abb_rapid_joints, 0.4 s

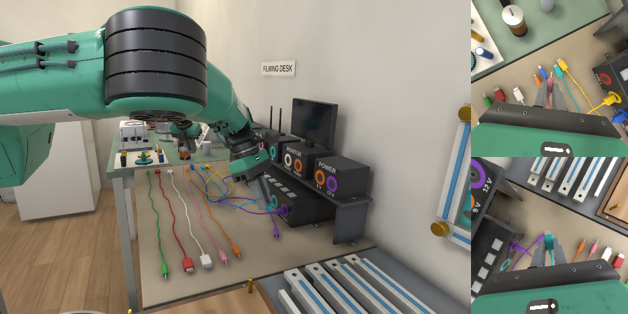R joints 100 40 -113 101 -109 83 -61, 640 -267 101, 25 -34 -91, -81 -59 0, 17. L joints 98 45 -111 113 -112 87 -57, 576 270 99, 26 34 -91, 79 -61 0, 12. Torso joints 617. Camera 360 -805 400, 34 89 -29, 94 -35 1
T_ROB_R: MoveAbsJ [99.7,39.5,-112.9,101.2,-109.0,83.0,-61.4], vmax, fine, tool0;
T_ROB_R: g_MoveTo 16.7;
T_ROB_L: MoveAbsJ [98.4,45.0,-111.0,113.5,-112.3,87.3,-56.6], vmax, fine, tool0;
T_ROB_L: g_MoveTo 11.7;
Set_torso [617.3];

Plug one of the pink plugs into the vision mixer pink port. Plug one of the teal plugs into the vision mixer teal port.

T_ROB_R: MoveAbsJ [100.6,40.9,-112.9,104.9,-112.1,77.3,-74.7], vmax, fine, tool0;
T_ROB_R: g_MoveTo 0.0;
T_ROB_L: MoveAbsJ [99.0,39.7,-110.6,112.7,-113.5,82.0,-68.2], vmax, fine, tool0;
T_ROB_L: g_MoveTo 0.0;
Set_torso [616.4];
